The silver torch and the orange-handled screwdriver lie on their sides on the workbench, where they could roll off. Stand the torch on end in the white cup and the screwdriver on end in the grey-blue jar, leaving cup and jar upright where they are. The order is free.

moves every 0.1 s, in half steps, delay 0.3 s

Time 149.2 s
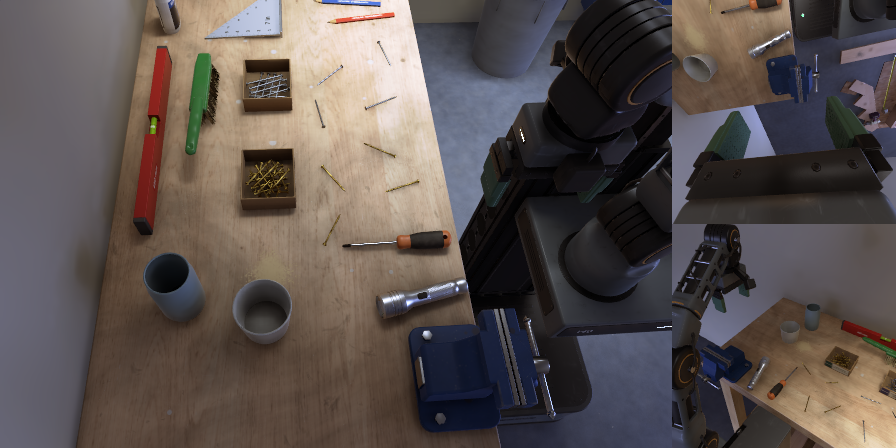C561 R561618328500600499600501507094e628612354

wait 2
R500502500e507490503
Re512478504
Re516468507
Re519464507
Re519462507
Re516462507
Re515464505
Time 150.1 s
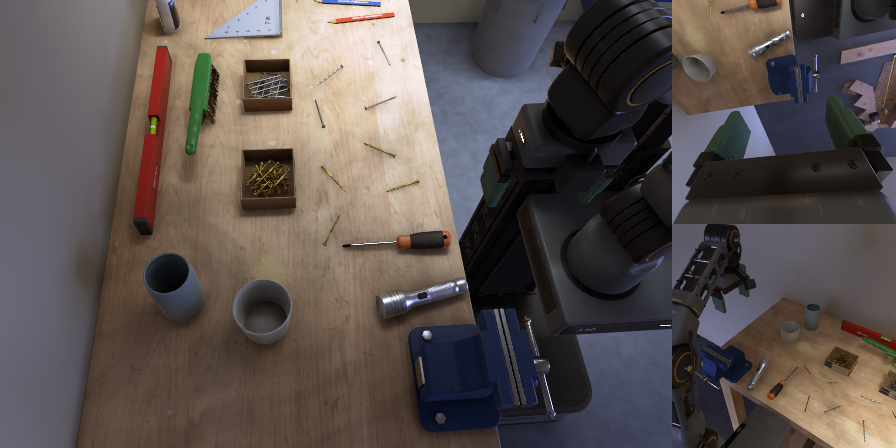C561 R561619328500600499600500507094e630608355

Re512468504
R500498500e509474504
Re506484501
hold
hold
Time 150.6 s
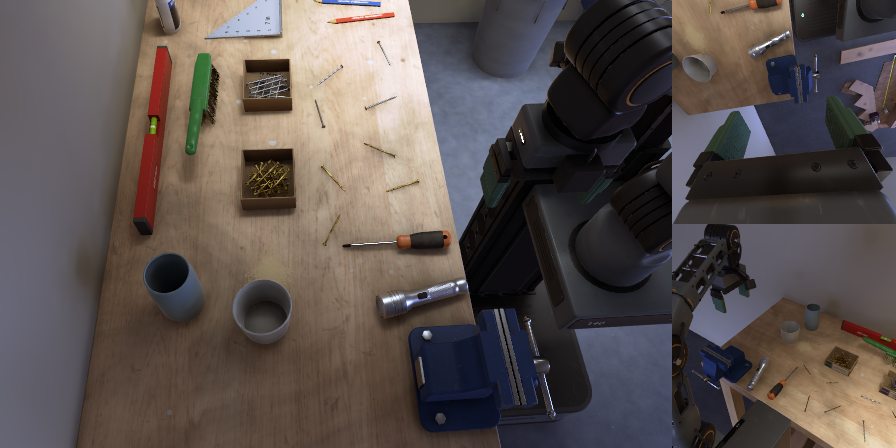C561 R561619328500600499600500507094e635599357

hold
hold
R500510504500504500500
R497524511502510499500
R495544522502520499500
R492562529503530498500
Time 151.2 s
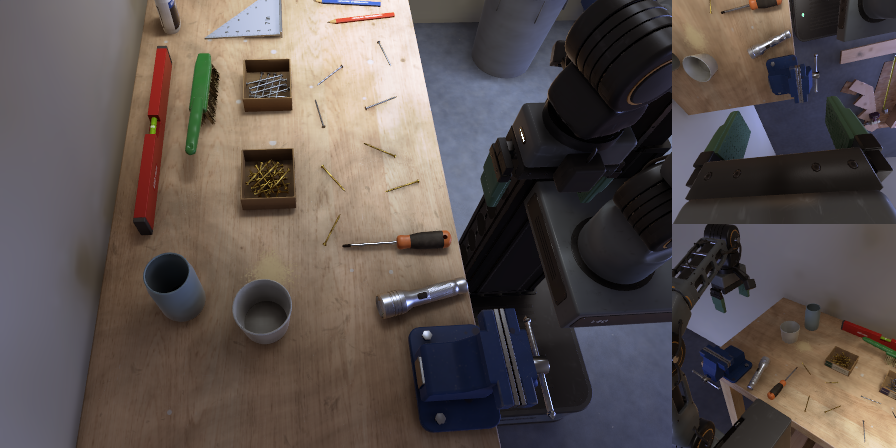C561 R561619328500600499600501507094e635597357

R490576537505538497500
R488584541505544497500
R487586544505548497500
R489584542505550497474
R489582542504550495500
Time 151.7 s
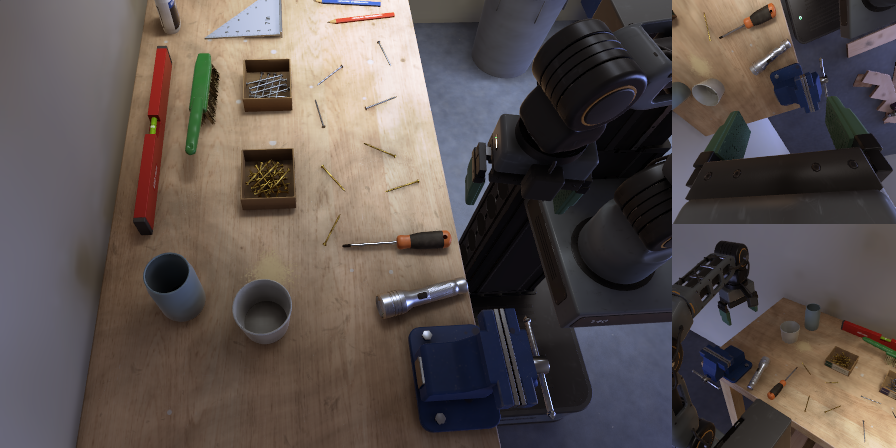C561 R559632335502600502599499485094e638596358

R488582541504548495500
R490582540505548497500
R491582539507550496500
R491582539507550496500
R490584537505550497500
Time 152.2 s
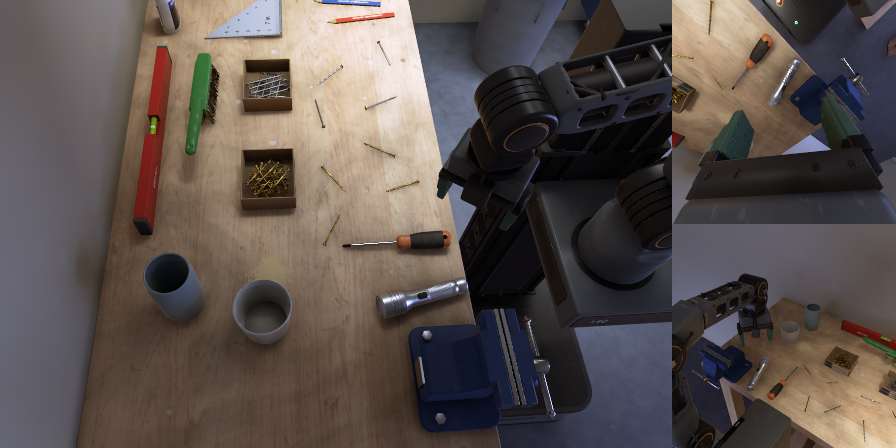C561 R556655346507600503582496443080e634597358

R492584536505548497500
R494584535505548497500
R494586532505548497500
R495584527505546497500
R498576520505536497500
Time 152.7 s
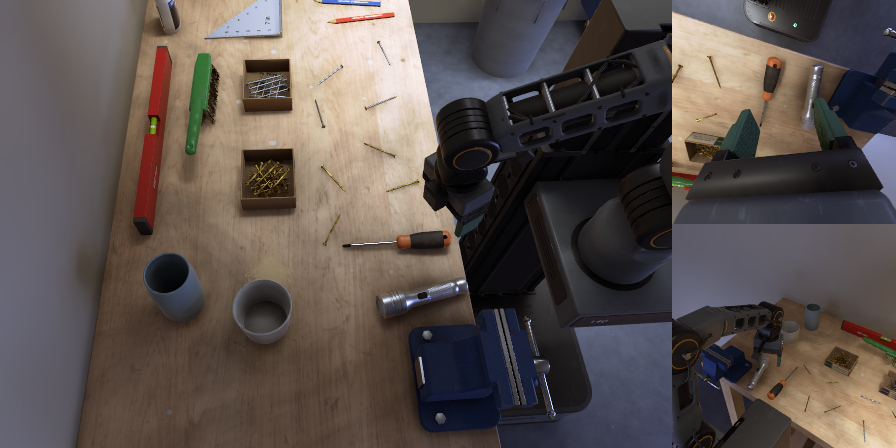C561 R553678356513599503547497412068e625598358

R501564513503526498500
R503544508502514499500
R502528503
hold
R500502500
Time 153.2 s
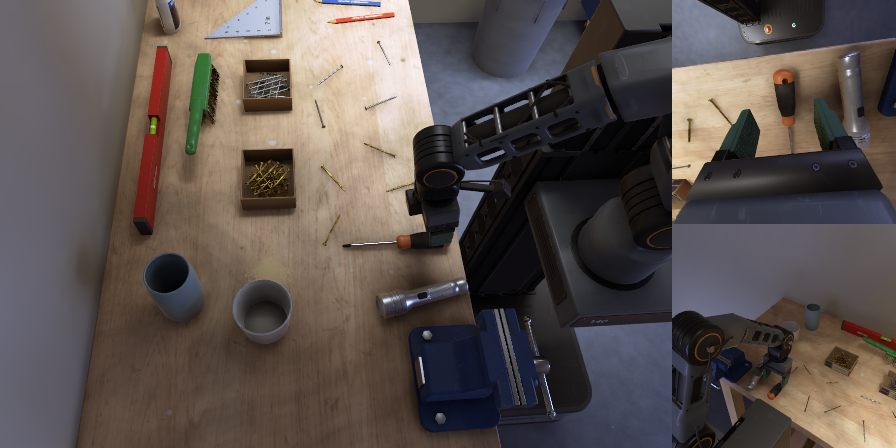C561 R552699363518598502511500401068e612602360

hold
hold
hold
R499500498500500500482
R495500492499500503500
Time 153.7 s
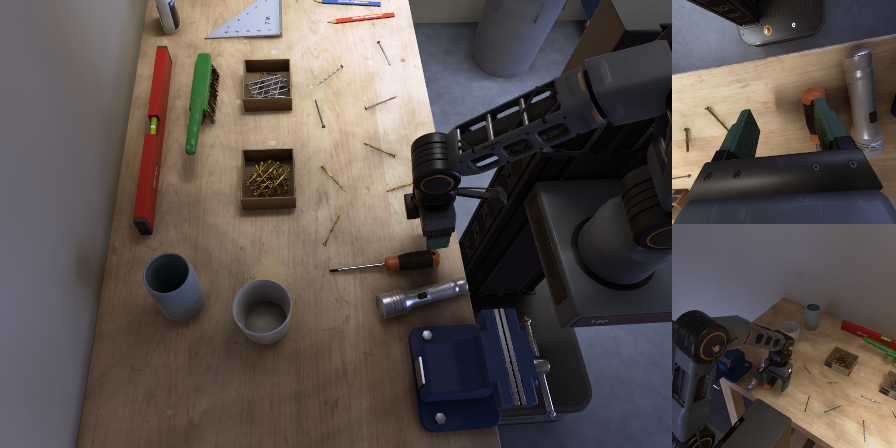C561 R552703363518598502509500400068e610602360

R489500479500498504500
R478500462499492510500
R471506450499490513500
R473528453497492511500
R481548462497494507500
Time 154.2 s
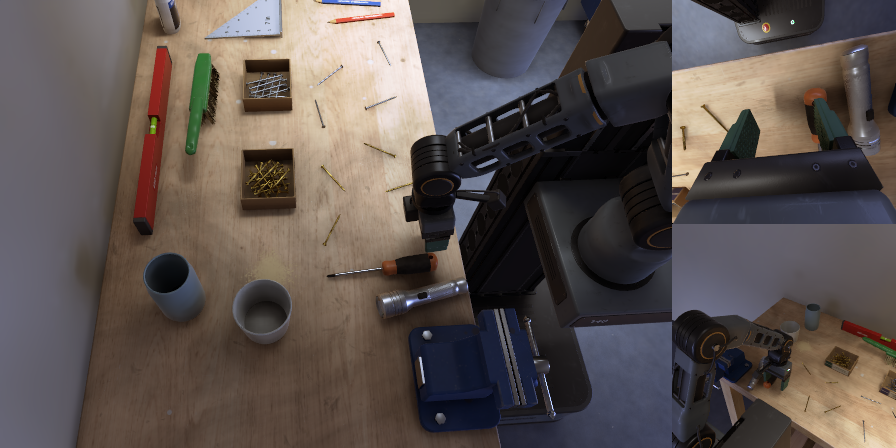C561 R551703361516599502510500400068e609602359

R489552479499498503500
R497544492
R502532499
R502520499
hold
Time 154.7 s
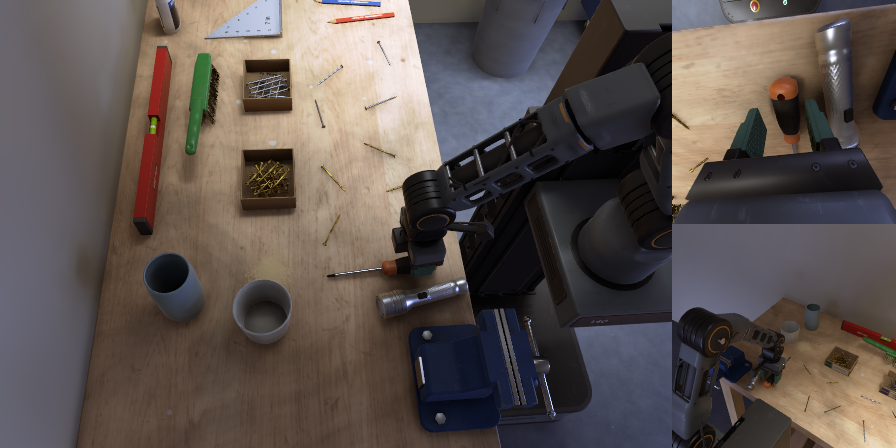C561 R545711351509600502516500401050e603606355

R500502500
hold
hold
hold
R500500500500500500460
R500500500500500500460
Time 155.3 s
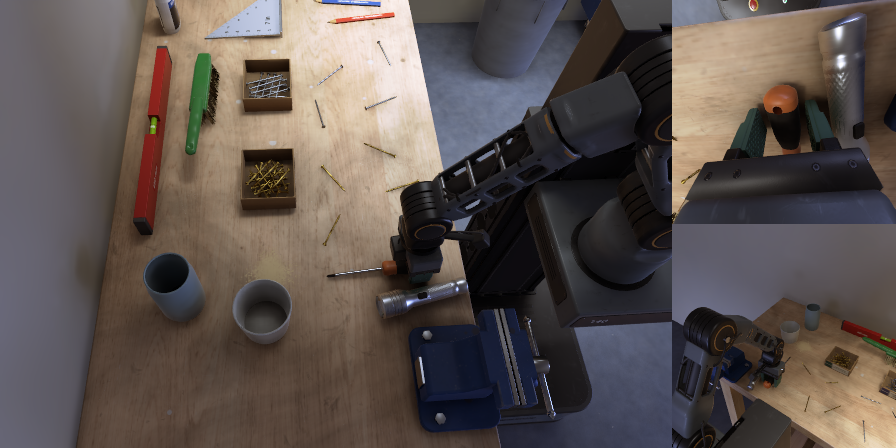C561 R545716350508600502516500401050e600607355

R500500500500500500460
R500500500500500500460
R500500500500500500465
hold
R500494500
R500482500
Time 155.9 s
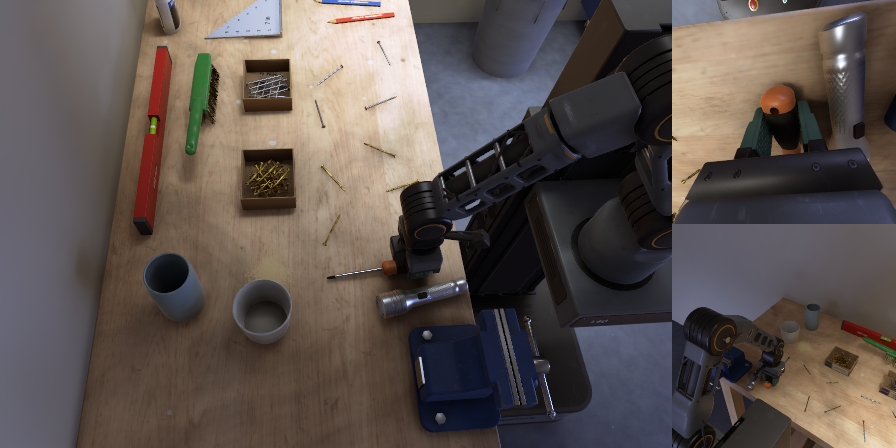C561 R545716350508600502516500401033e600607355

R494460499496504500500
R485438495489510497500
R476424492481520493500
R465420489472530489500
R456422487464534487500
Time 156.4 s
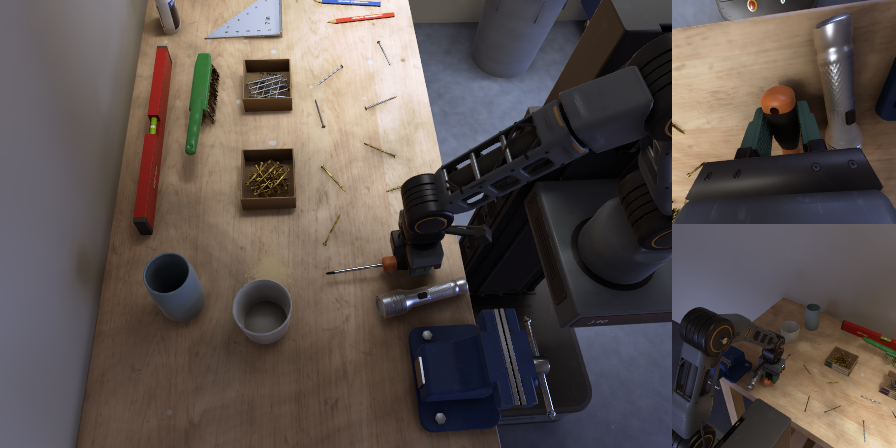C561 R544710350509600499513498401033e603606355

R451430486461536487500
R447436484462538488500
R446440482464538487500
R444444483461538487500
R440446483461538487500
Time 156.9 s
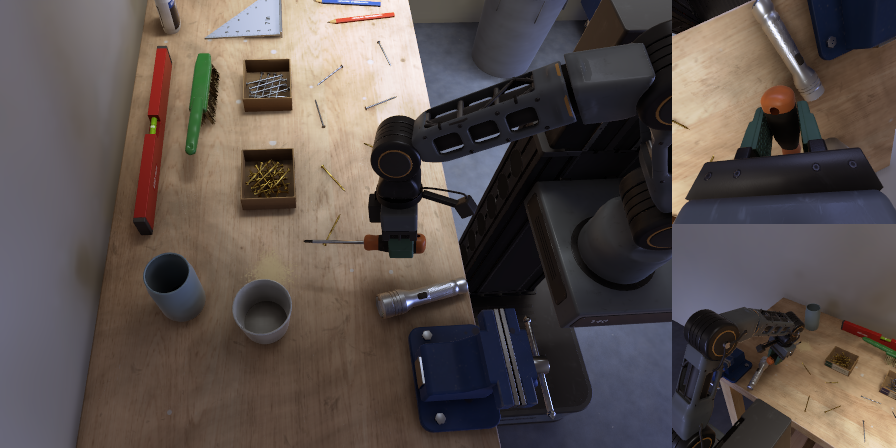C561 R534690347514593467484470406033e603606360

R438448485462538488500
R438450485462538488500
R438452485462538488500
R435454487462538488500
R434454485462538488500
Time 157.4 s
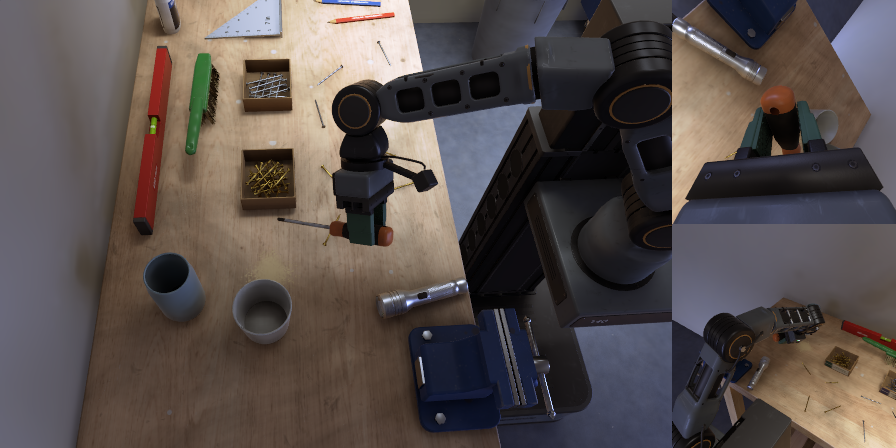C561 R518674342507574433450445433033e595611364

R434456485463538486500
R433458488463538486500
R431460489462540488500
R429462488462540488500
R429462488462540488500
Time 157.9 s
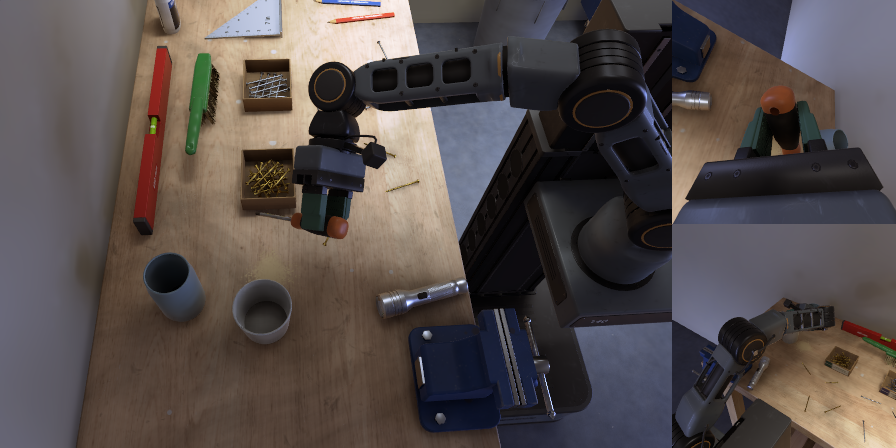C561 R501662338488547413426437476033e588617368

R427464489464540487500
R428466491464540487500
R428468491464538487500
R425470490461538487500
R424472491461540487500
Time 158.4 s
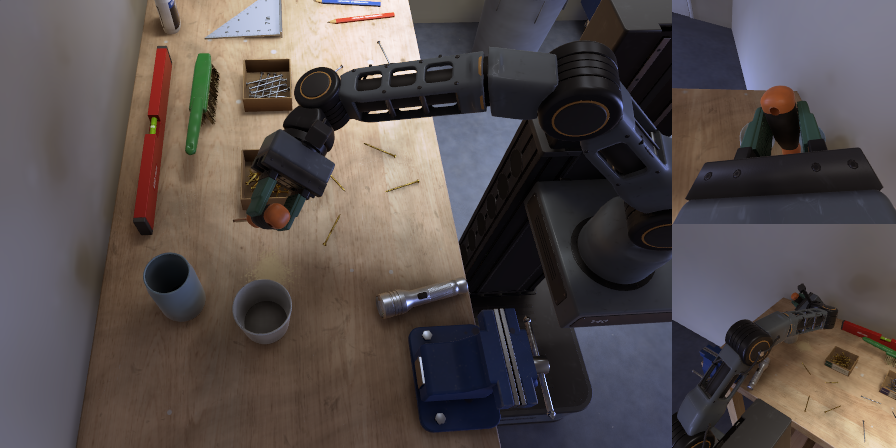C561 R481651336460518410419447525033e583622368

R425474493464540487500
R425476493465540486500
R425480493465538486500
R429486493468536490500
R440492495473530491500
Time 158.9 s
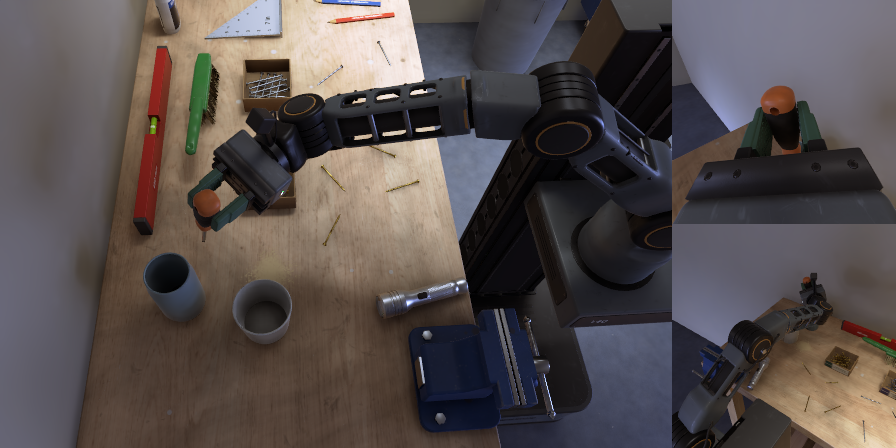C561 R461643334432495427430473566033e578627364

R457496496480522491500
R472498496487514494500
R483500496493508497500
hold
hold
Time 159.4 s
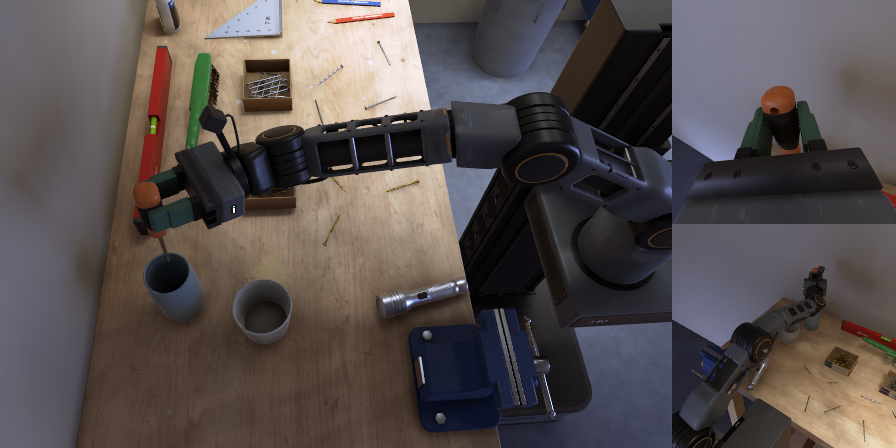C561 R446639333415487449449499586033e572635358

hold
hold
hold
R501510502
R501524502
R499546503503502501500
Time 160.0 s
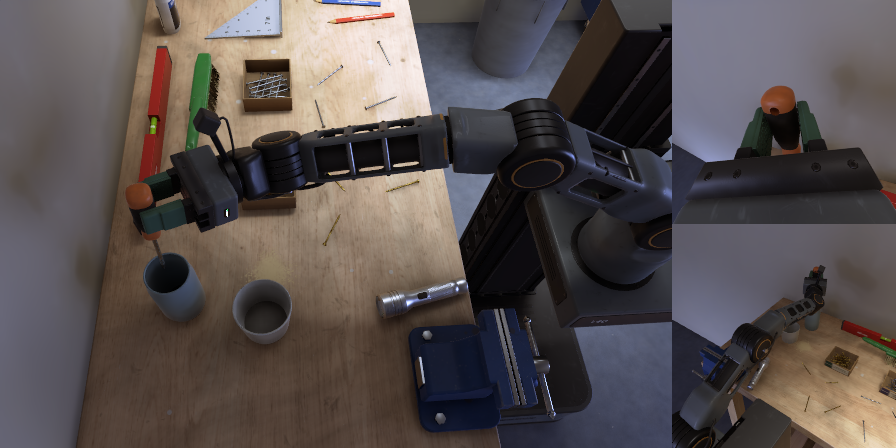C561 R444639332414486451450501587033e571637358

R498564504
R499576503
R501576502
R503576501
R500570500
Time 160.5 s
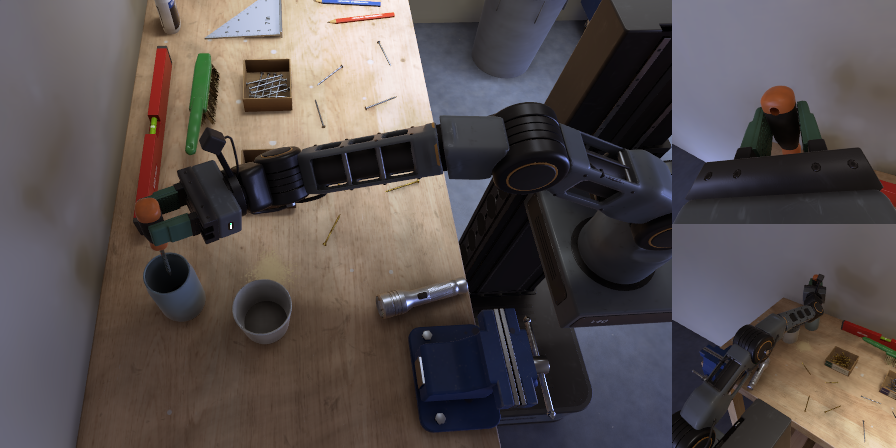C561 R444651333413487452451499587033e570639358

R500562500
R500550500
R502540499
R502532499
R502522499
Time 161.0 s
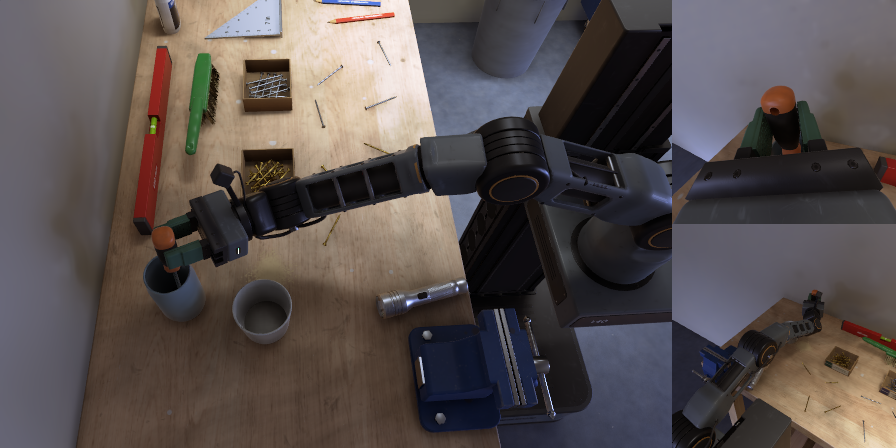C561 R444669333413487452451499587033e567646358

R500512500
hold
hold
R499500498500500500500
hold
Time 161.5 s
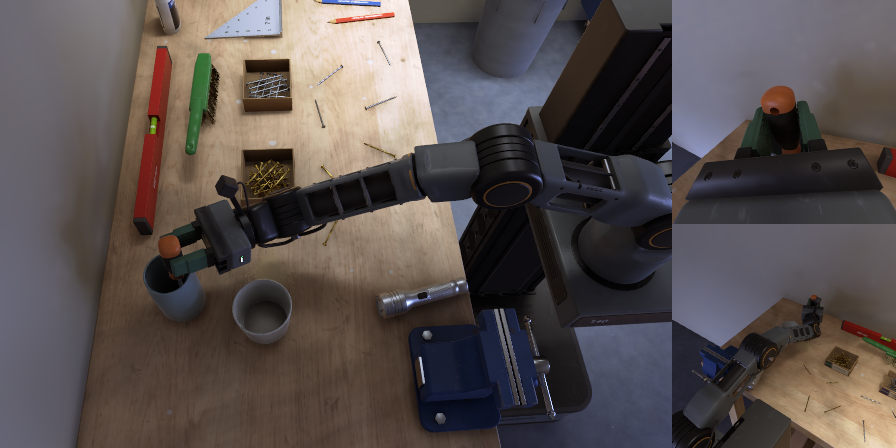C561 R444675333414486452451499587033e565650358

hold
hold
R500502500500500500521
hold
hold
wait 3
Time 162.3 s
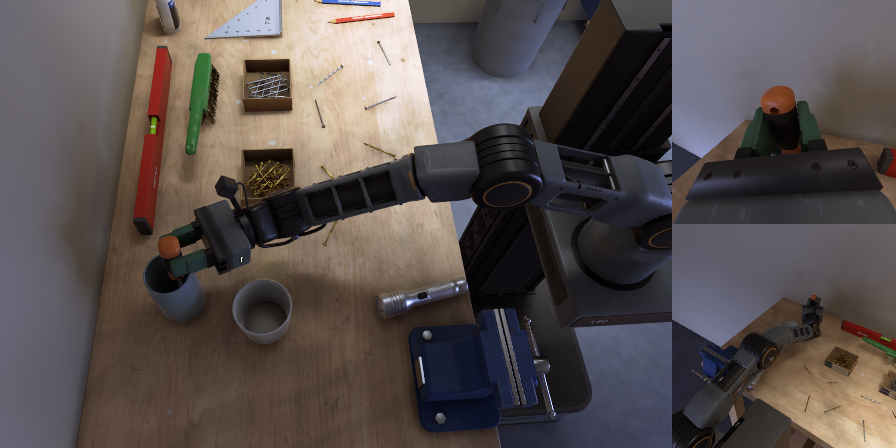C561 R444675333414486452451499587033e565650358

R500498500500500500522
R504500502
R509500506499500498500
R520494513
R532484517
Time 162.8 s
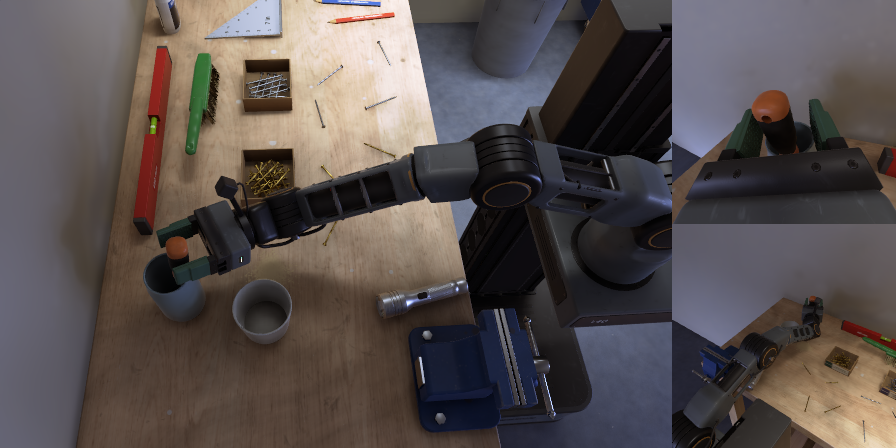C561 R444675333414486452451499587063e565650358

R540478522
R545474526
R538478523
R527484513
R513492506
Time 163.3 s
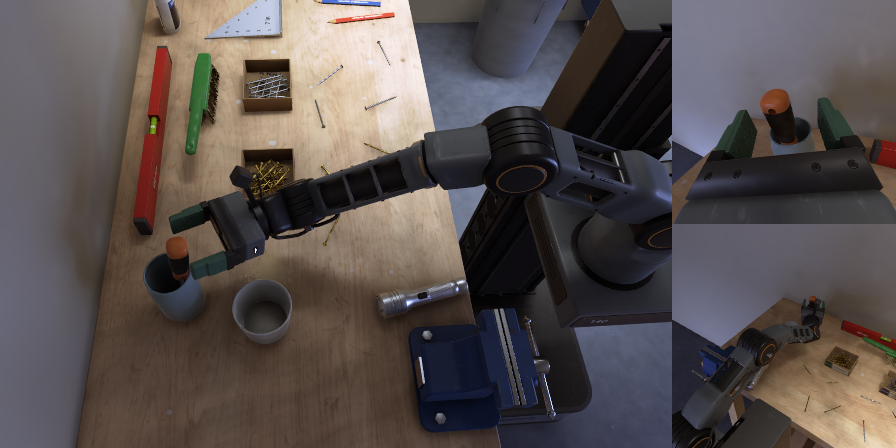C561 R451672337413487452451500587076e569641359

hold
hold
R500500500
hold
R507502500503498501500
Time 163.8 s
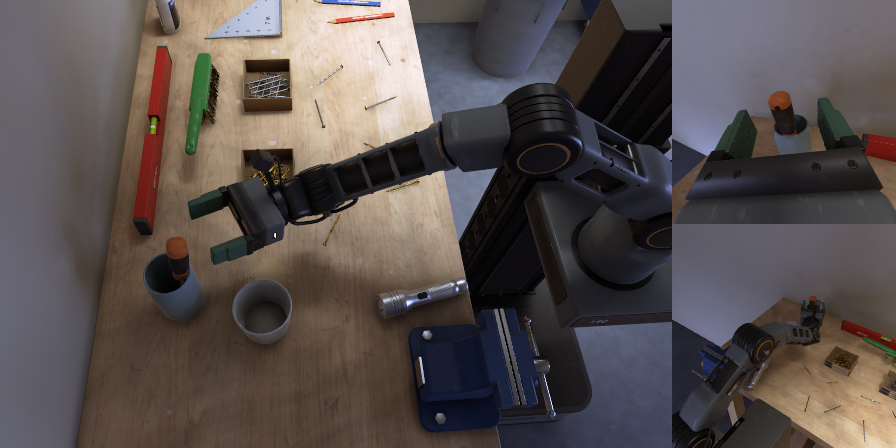C561 R457669341413487452451500587076e573634361

R515504498507494503500
R533506496516486507500
R551510494525478510500
R566512492530472514500
R574514489536468515500
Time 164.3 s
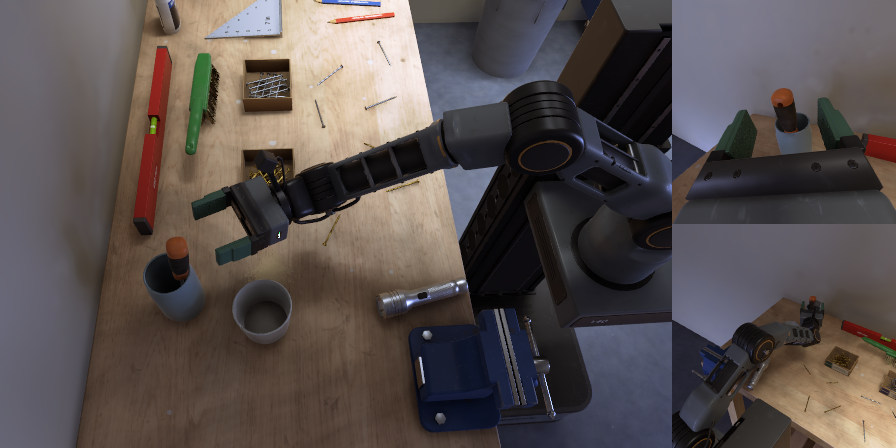C561 R459670340415487449449496586076e574633362

R576514490538464516500
R575514491539462518500
R575514491539464518500
R576512493539464518500
R576512493541464517500
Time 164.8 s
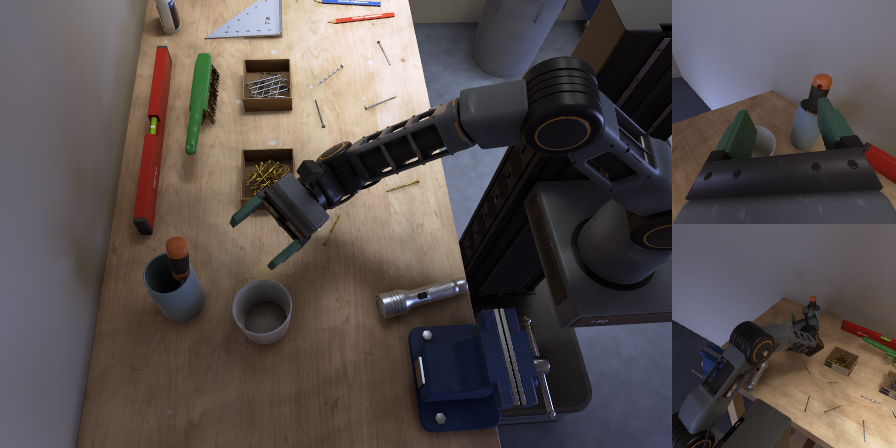C561 R478673338434497425431464563076e578627366

R572514495540464515489
R571514496540462515500
R571514496541462517500
R571514496539462518500
R571516496539464518500
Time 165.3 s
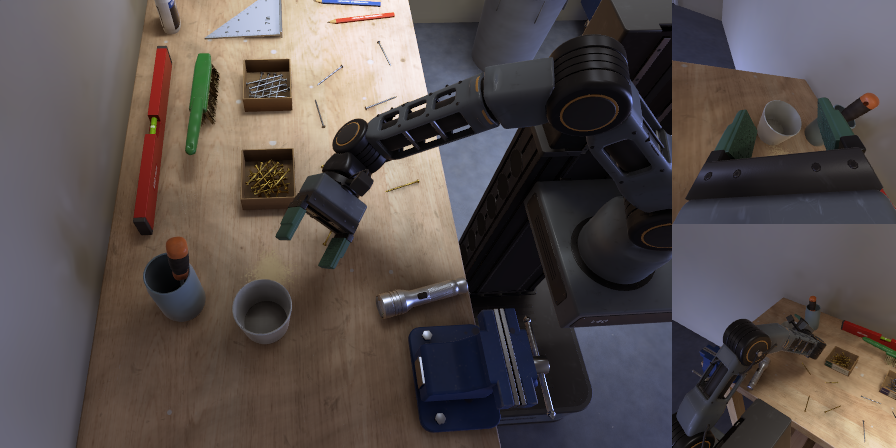C561 R497677336459520411425437520076e585620368

R570516499541464517500
R568516500541464517500
R566516499541464517500
R564516500541462517500
R564516500541462517500
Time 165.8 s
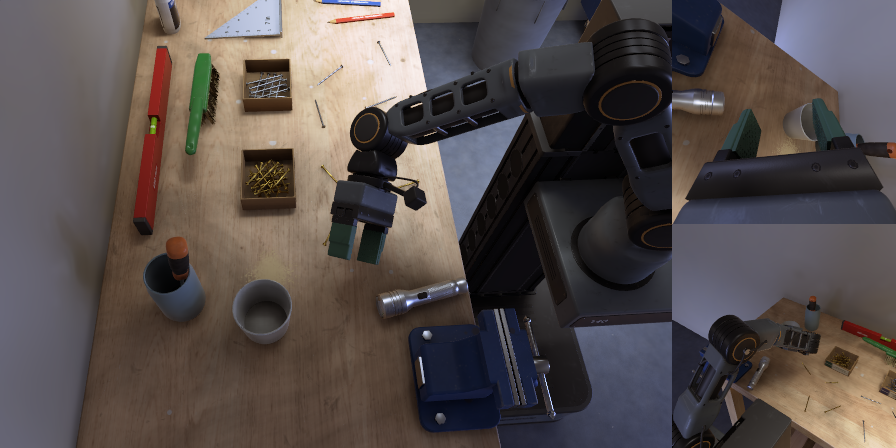C561 R516681336483548414438427471065e593612367

R563518503541464517500
R560518502541464517500
R559518503541464517500
R556520503539464518500
R554520504538466516500
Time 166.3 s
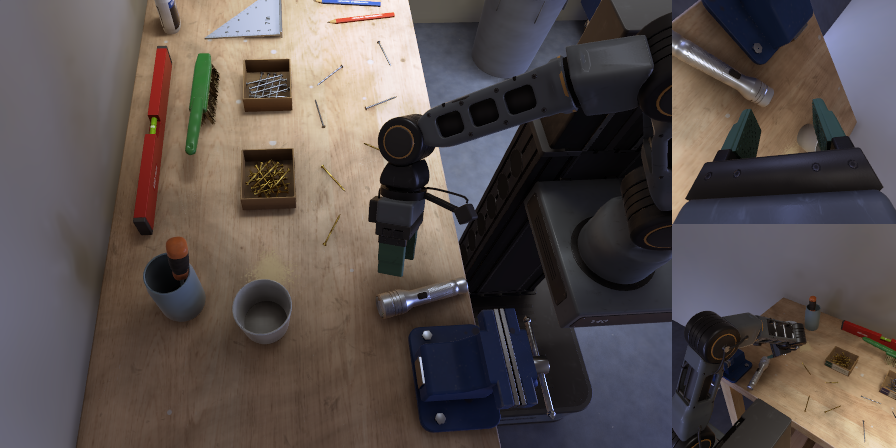C561 R533686336498576435466439429065e604605362

R553522505540466515500
R550524504541466517500
R545526505539466518500
R541530505538466516500
R531532504532470513500
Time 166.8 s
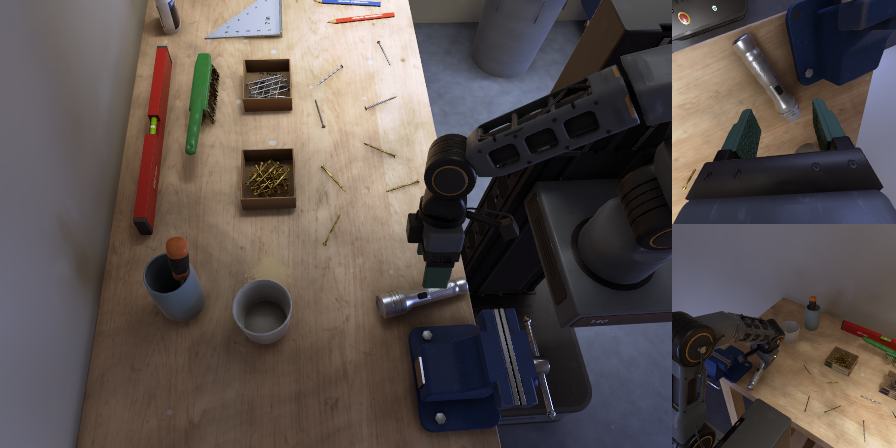C561 R548692337500595468501468405065e617600358

R523530502525476510500
R514528500516486507500
R507524500
R503518501
hold
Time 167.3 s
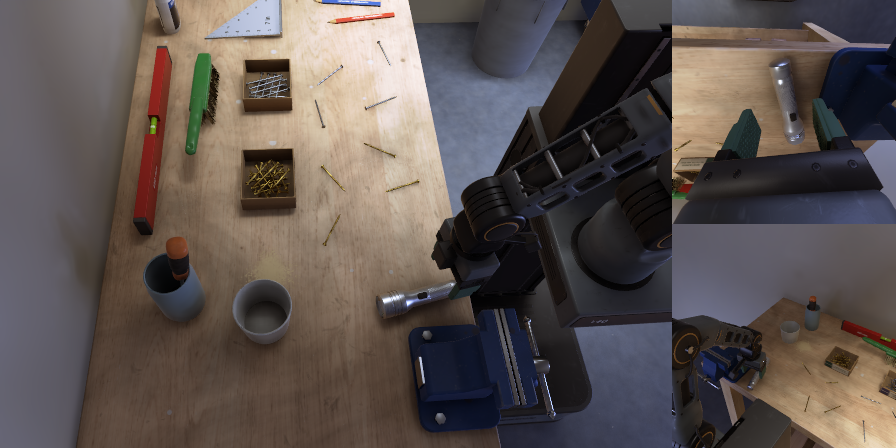C561 R557700338492600496529499404065e625598355

hold
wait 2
R500508500
R500518500
R499534498502502499500
R500546496
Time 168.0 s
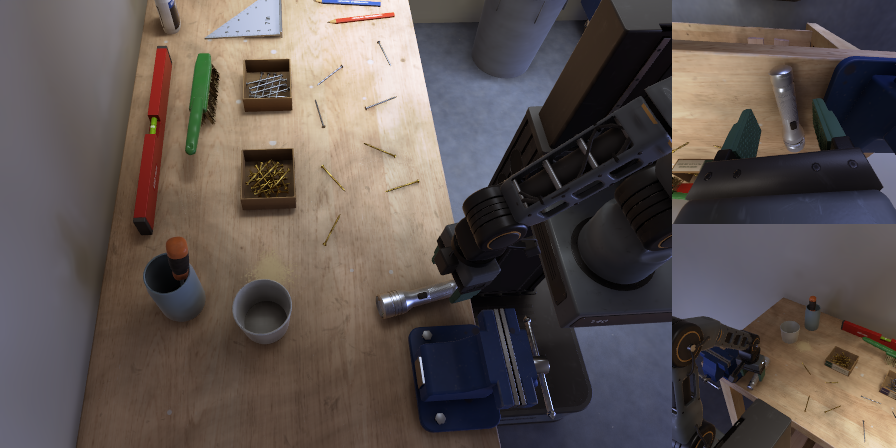C561 R557703338492600497530500405065e623598355

R501546497
R500538500
R500526500
R499516498
hold
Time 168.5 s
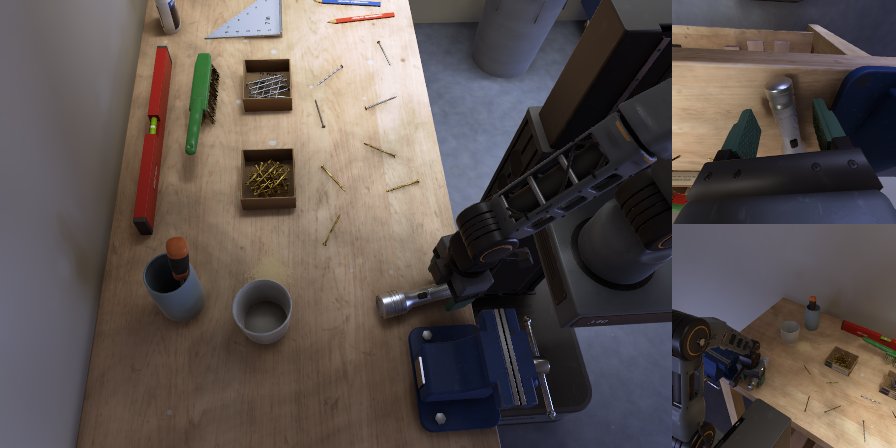C561 R557713338492600498529500404065e616600352

hold
hold
R500500500
hold
hold
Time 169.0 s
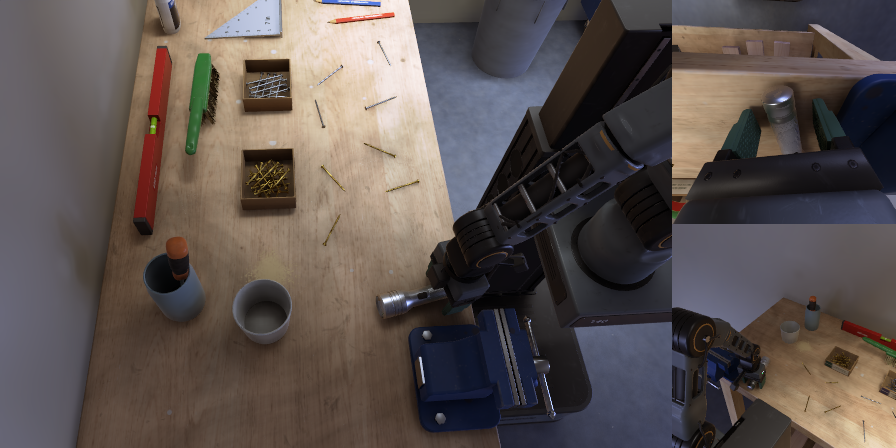C561 R557717338492600498529500404065e613602352

R500500500500500500460
R500500500500500500460
R500500500500500500460
R500500500500500500460
R500500500500500500460
R500500500500500500460
R500500500500500500466
hold
R500494500
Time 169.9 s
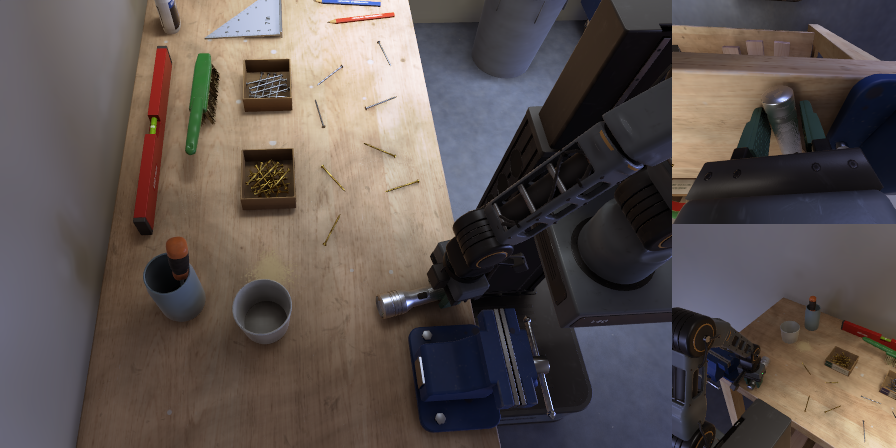C561 R557717338492600498529500404034e613602352

R499482503
R494458506
R488434507
R477414512504496500500
R465406515516488495500
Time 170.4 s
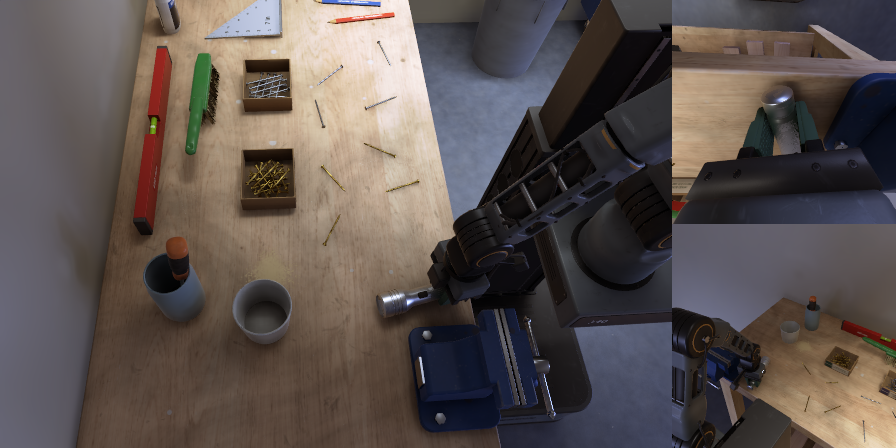C561 R557715338493600498529500404029e614601352

R453410515528478492500
R446420515536472489500
R441430516539470487500
R440438514539468487500
R438448511539468487500
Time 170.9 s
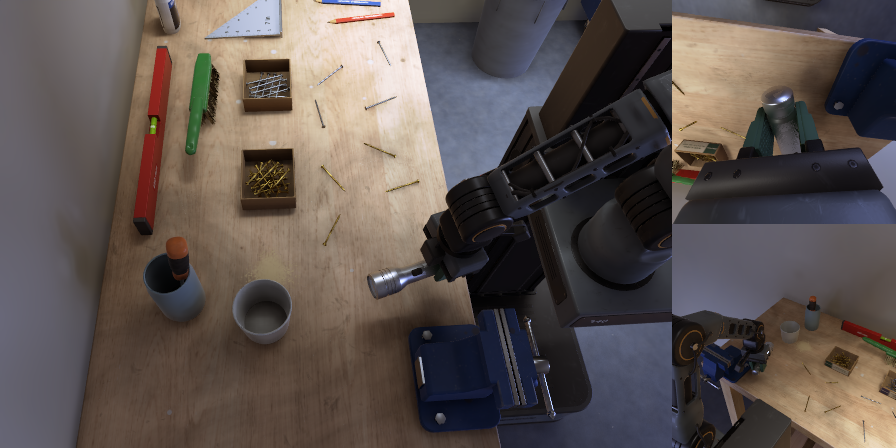C561 R550693341496600508538509408029e621599354

R439454508541466486500
R438458506542466488500
R438460503542466488500
R438464503541468486500
R437468502541468486500
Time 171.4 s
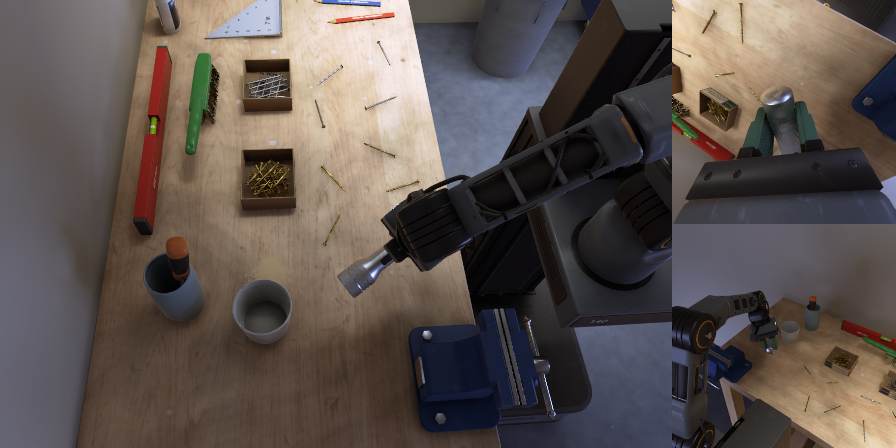C561 R534677345501590543565532431029e609604348

R437472497539466487500
R437474494539466487500
R436476493542466488500
R436478488542466488500
R437480483541466486500
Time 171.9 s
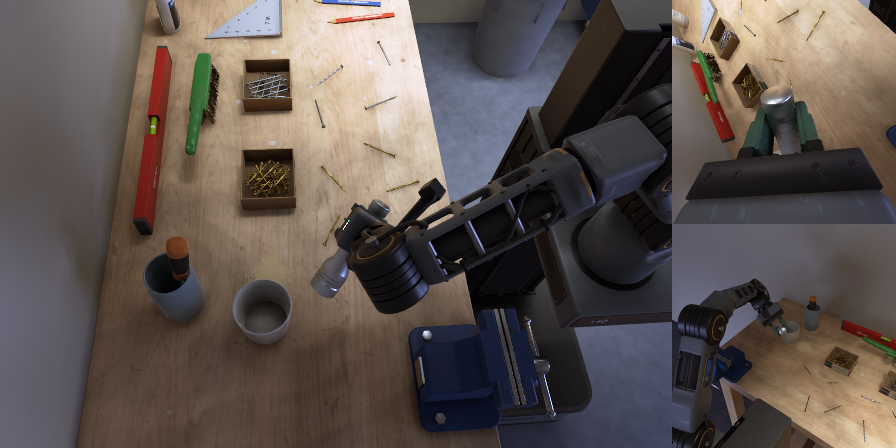C561 R517668345493568573586541470029e596613340

R436482481541466486500
R435486475541464486500
R434490471541464486500
R436494462541466486500
R439498456538468485500
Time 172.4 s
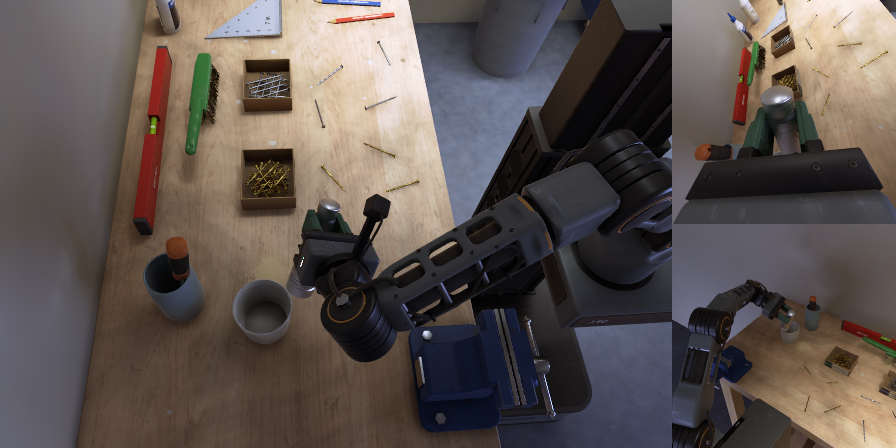C561 R500662342475538589594533512029e586624333

R445502450535470488500
R455506451527474490500
R468508456519480493500
R481506470514488496500
R491504482
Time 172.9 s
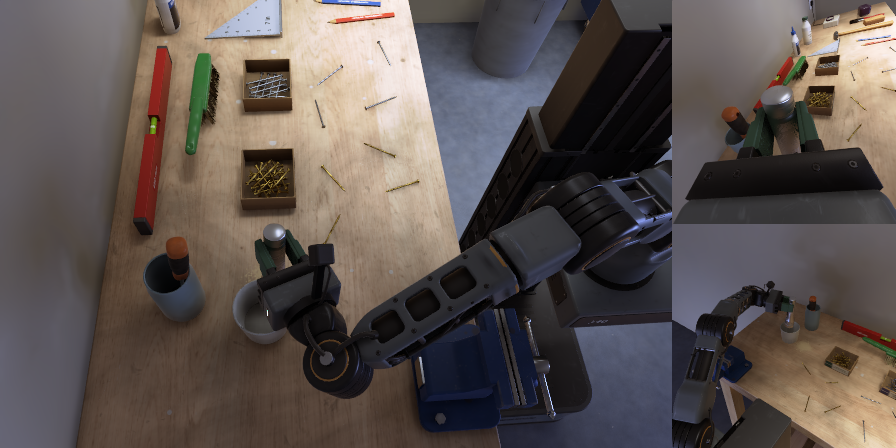C561 R483661331452510587588509547029e580636326

R496502493502498499500
R499500498500498500500
hold
hold
hold
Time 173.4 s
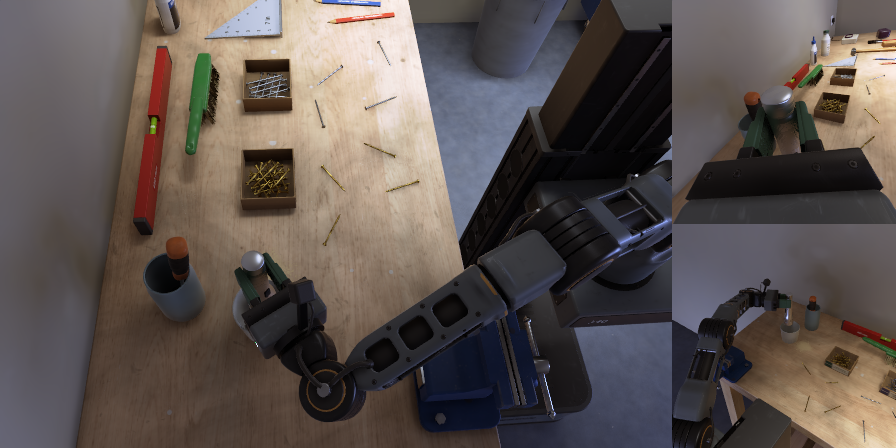C561 R478662324444503583583500556029e578643323

R501510502
R501522502
R501540502502500499500
R501554502501500497500
R500562500
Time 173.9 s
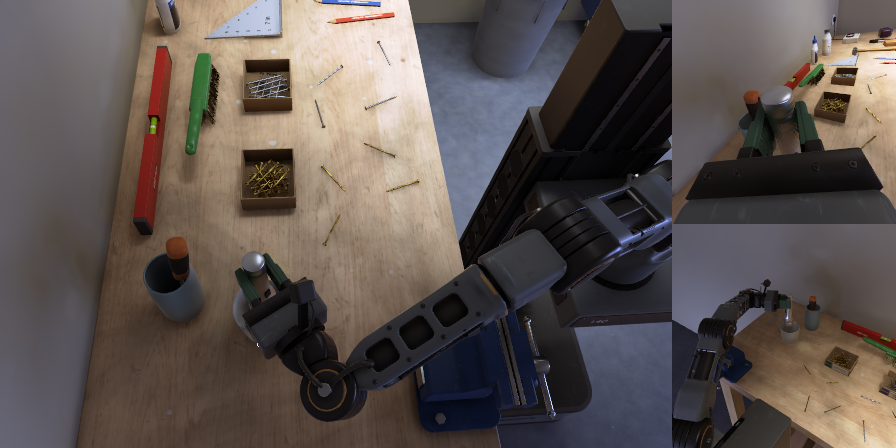C561 R478664324444503582583500556029e578642323

R500562500
R502554499
R503544501
R502536499
R500528500
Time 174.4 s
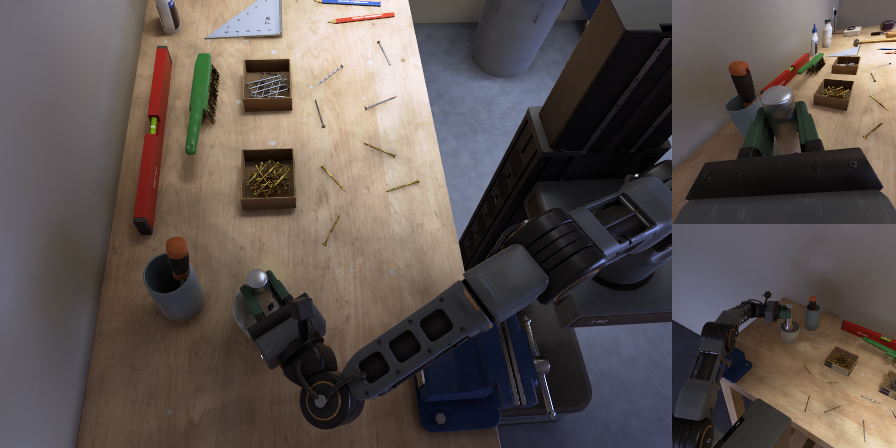C561 R478679324444503583583499556029e576648322

R500518500
R501510502
hold
hold
R497500499500500500500
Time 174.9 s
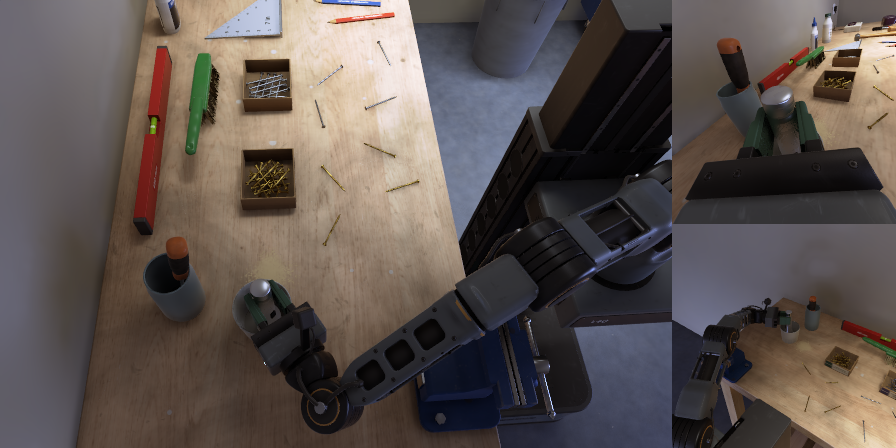C561 R478685324444503583583500556029e575653321

hold
R500500500
hold
hold
R500500500
R500500500500500500500
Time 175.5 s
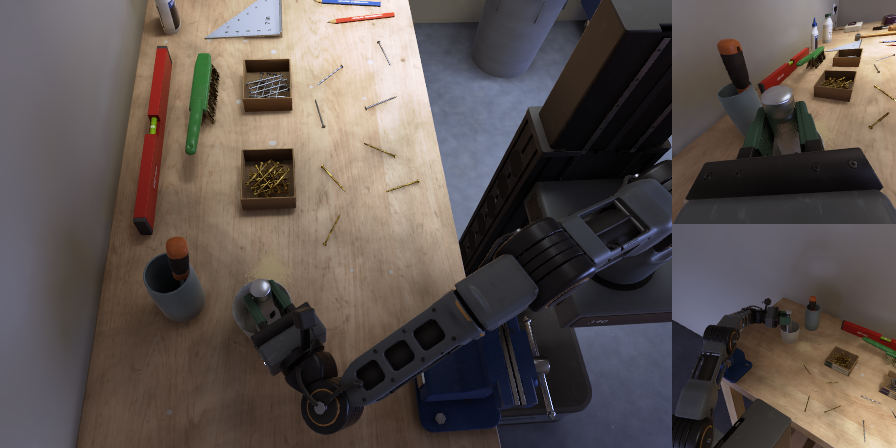C561 R478685324444502582583501556029e575653321

hold
hold
hold
R500500500500500500522
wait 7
R500500500500500500540
R504500495500500500540
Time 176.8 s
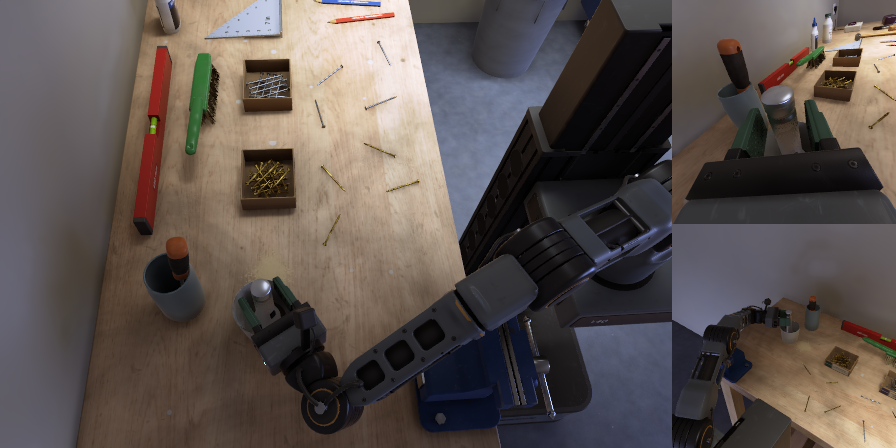C561 R478686324444502582583501556051e575653321

R508500490501500497534
R516490476
R524476463
R531464452
R537458446
